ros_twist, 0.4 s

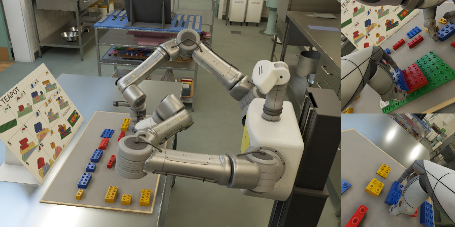R 616 -222 878, 0 0 -100, 10 -99 0, 45, tips 12 9 134, 16 92 136, 7 47 80, -11 43 72. L 528 -33 904, 1 1 -100, -100 -8 -1, 38, tips 12 -13 134, 16 -87 135, 7 -48 68, -11 -47 60. Base. Camera 242 1046 1702, 14 -85 -50, -98 -18 3

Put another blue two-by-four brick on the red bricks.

right_twist: {linear: {x: 0.000, y: 0.002, z: -0.002}, angular: {x: 0.00, y: 0.00, z: 0.00}}
right_gripper: {position: 0.039}
right_thumb: {thumb_x: 0.001, thumb_y: 0.006, thumb_z: 0.000}
right_index: {index_x: 0.000, index_y: -0.010, index_z: 0.000}
right_middle: {middle_x: 0.000, middle_y: 0.000, middle_z: 0.000}
right_ring: {ring_x: 0.000, ring_y: 0.000, ring_z: 0.000}
left_twist: {linear: {x: -0.001, y: 0.000, z: -0.014}, angular: {x: 0.00, y: 0.00, z: 0.00}}
left_gripper: {position: 0.023}
left_thumb: {thumb_x: 0.003, thumb_y: -0.030, thumb_z: -0.008}
left_index: {index_x: 0.005, index_y: 0.030, index_z: -0.010}
left_middle: {middle_x: 0.000, middle_y: 0.000, middle_z: 0.000}
left_ring: {ring_x: 0.000, ring_y: 0.000, ring_z: 0.000}
cmd_vel: {linear: {x: 0.000, y: 0.000}, angular: {z: 0.000}}
